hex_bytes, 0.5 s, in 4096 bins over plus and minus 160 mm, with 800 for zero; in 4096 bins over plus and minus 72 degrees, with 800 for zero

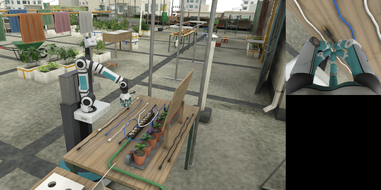R -138 923 1838, 7 99 15, -42 17 -89, 17, tips 0 -18 143, 14 -4 142, 9 13 142, -9 13 142, -13 -4 142. Base. Camera 983, 1 40 92, 100 -3 0

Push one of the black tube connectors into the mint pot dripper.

8058048057F77FE800CE38008048058038017F18017F67F77F880080280480C7FB800800800
